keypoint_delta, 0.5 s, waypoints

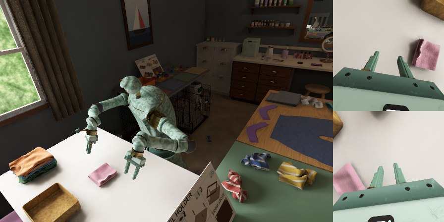R -578 853 1029, -28 90 -32, -52 13 84, 29. L -249 823 778, -37 89 -28, -80 -14 59, 51. Base. Camera 920, -3 49 87, 100 6 0

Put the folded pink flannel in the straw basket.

R500501500 L560500491506500488513500500 B499500447
